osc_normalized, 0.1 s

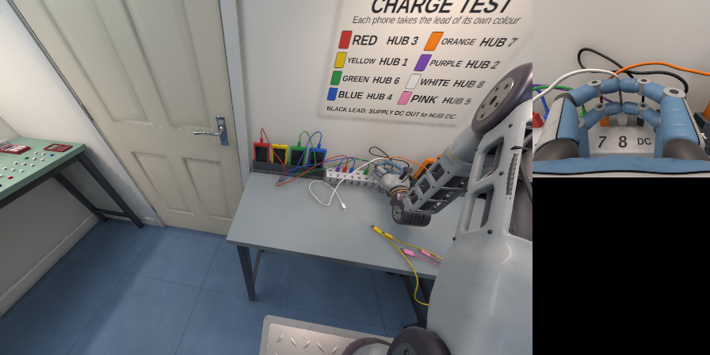R 940 -204 949, 100 -1 1, -1 -100 -2, 0, tips 18 -9 131, 18 5 131, -18 8 131, -18 -8 131. Base. Head 9 42. Camera 281 203 1415, 73 11 -67, 15 -99 0

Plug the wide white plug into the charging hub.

[0.000, 0.000, -0.015, 0.000, 0.000, 0.000, 1.00, 0.000, 0.000, 0.000, 0.000, 0.000, 0.000, 0.000, 0.000, 0.000, 0.000, 0.000, 0.000, 0.000, 0.000, 0.000, 0.000, 0.000]
